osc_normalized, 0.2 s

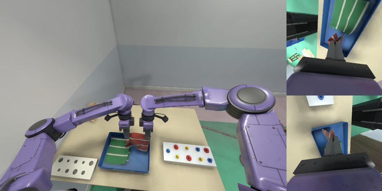R 363 -8 991, -38 -1 -93, -93 -2 38, 4. L 361 109 992, -38 -5 -92, 92 4 -38, 4. Base. Head 3 44. Camera 132 5 1536, 72 4 -70, 5 -100 0

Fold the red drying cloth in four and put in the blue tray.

[-0.140, 0.028, -0.093, 0.000, 0.110, -0.052, 0.89, -0.127, 0.026, -0.094, -0.013, 0.123, -0.047, 0.94, 0.000, 0.000, 0.000, 0.000, 0.000]
